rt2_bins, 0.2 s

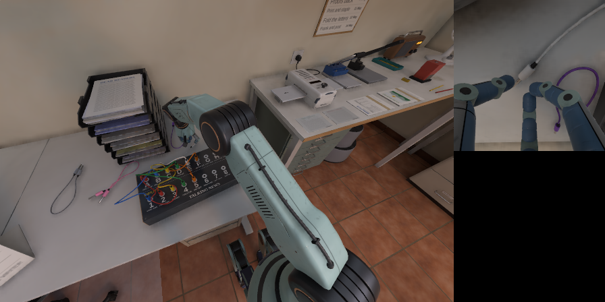R 648 181 783, 23 -10 -97, 66 75 8, 16, tips 0 -30 147, 7 4 147, -8 5 147. Base. Camera 53 184 1394, 58 -21 -79, -34 -94 0

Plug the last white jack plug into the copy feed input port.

0 130 131 104 128 128 128 227 128 128 128 128 128 128 128 128 128 128 128 128
